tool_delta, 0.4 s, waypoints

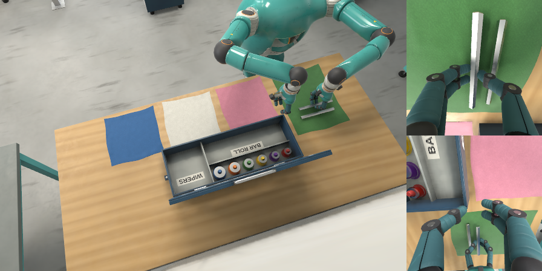R 336 1047 582, -1 100 0, -28 0 96, 26, tips 0 -22 146, 12 21 147, -12 21 146. L 547 1148 652, 1 100 -1, 27 -1 -96, 10, tips 0 13 145, 12 -14 146, -12 -14 146. Base. Camera 1180, -2 92 39, 100 2 0

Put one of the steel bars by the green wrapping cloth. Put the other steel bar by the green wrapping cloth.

R500501500500499500499t500501500i500500500m500500500 L500500512500500500490t500482492i500515493m500513495 B500500500
